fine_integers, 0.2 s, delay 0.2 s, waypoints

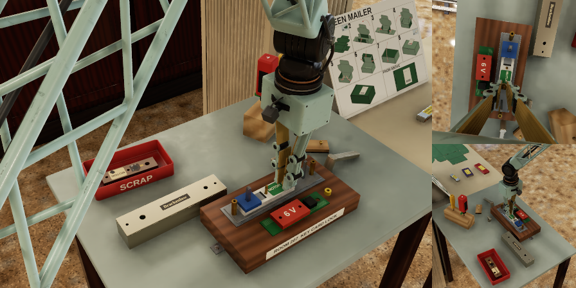R 769 383 86, 0 0 -100, -3 100 0, 14. Base. Camera 241 -161 778, 42 66 -63, 84 -54 0
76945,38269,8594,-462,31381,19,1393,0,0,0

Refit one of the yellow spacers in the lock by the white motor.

77102,38164,9746,-502,31389,70,3030,-3,46,-2
